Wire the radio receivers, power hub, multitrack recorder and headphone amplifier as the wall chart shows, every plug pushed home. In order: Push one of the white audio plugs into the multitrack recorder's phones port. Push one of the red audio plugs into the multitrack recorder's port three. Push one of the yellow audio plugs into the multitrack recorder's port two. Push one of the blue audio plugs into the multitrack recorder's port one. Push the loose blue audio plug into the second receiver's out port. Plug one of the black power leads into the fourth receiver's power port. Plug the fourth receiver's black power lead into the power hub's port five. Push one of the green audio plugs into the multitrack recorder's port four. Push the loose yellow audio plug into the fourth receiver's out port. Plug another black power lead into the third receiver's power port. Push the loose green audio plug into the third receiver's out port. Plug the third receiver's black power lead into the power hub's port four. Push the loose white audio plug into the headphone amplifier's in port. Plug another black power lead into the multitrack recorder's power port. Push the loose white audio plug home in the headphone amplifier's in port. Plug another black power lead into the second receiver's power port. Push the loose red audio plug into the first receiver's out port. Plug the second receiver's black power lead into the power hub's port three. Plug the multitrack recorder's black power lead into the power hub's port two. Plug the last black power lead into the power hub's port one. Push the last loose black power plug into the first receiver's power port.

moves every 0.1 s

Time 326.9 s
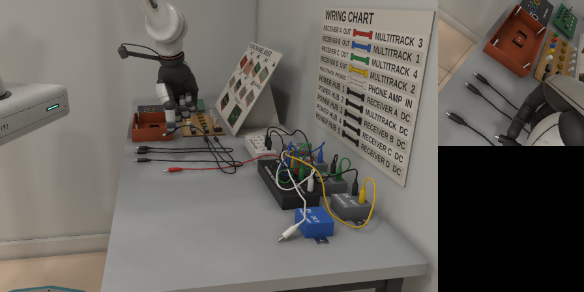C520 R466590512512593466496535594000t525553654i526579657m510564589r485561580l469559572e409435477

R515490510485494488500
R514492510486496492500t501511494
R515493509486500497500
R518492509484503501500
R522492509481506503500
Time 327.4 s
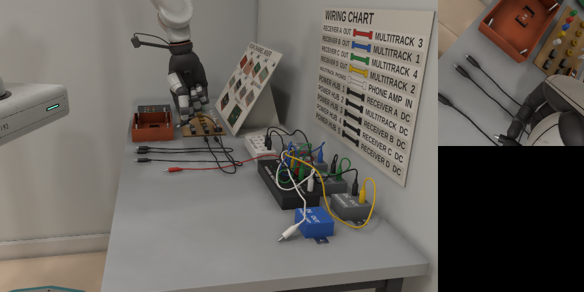C520 R474585516519581445496557582000t525553655i526579657m510564589r486561580l469559572e409437487

R527491508477509502500
R532489507474512499500
R535489502473515494500
R537491496473517490500
R538492489475519484500
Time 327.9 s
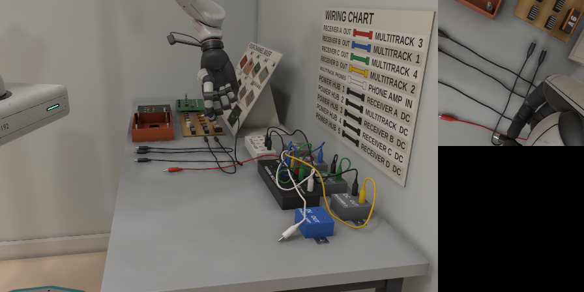C520 R491579516503548412516586548000t525553654i526579657m510564589r486561580l469559572e422458503

R538493483478520479500
R538493479484519474500
R538494477490518471500
R537493475496516469500
R537493475501513467500
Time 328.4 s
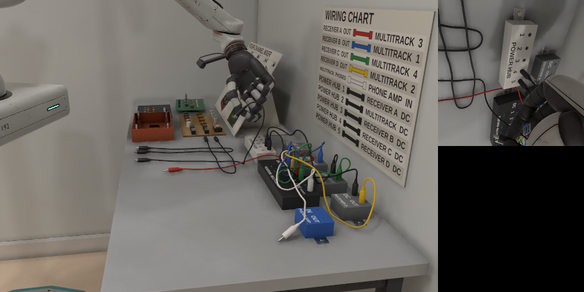C520 R513574504484532407572569511000t525553654i526579657m510564589r486561580l469559572e430474507

R536494476506509468500
R535495476510506469500
R534496476514504471500
R533499477516501474500
R532505478517499476500
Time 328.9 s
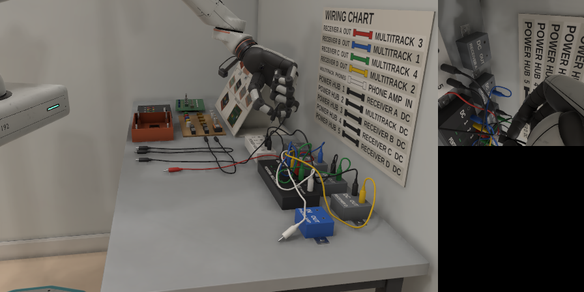C520 R533574493498559419597520512000t525553654i526579657m510564589r486561580l469559572e431465498

R528513479517497480500
R518525484513497487500
R508534490507498492500
R500537493503499496500
R496531495
